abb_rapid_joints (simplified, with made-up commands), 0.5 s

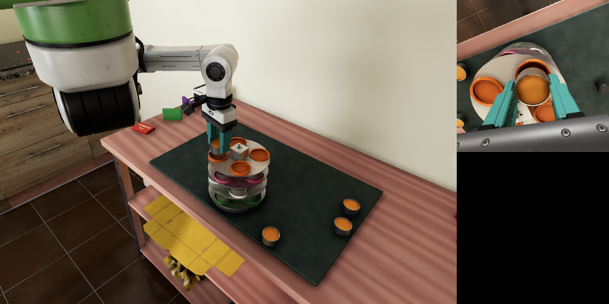R joints -70 80 90 129 -82 -96 -51, 638 37 212, 0 0 -100, 13 99 0, 46. Torso joints 521. Base. Camera 165 -449 684, 58 55 -59, 70 -71 2
MoveAbsJ [-70.1,79.7,90.2,129.0,-81.7,-96.4,-50.8], v10, fine, tool0;
g_MoveTo 46.0;
Set_torso [520.9];
Set_base [0.0,0.0,0.0];

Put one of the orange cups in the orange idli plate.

MoveAbsJ [-70.8,79.0,92.4,128.6,-80.1,-94.7,-49.9], v30, fine, tool0;
g_MoveTo 40.2;
Set_torso [522.0];
Set_base [0.0,0.1,0.0];
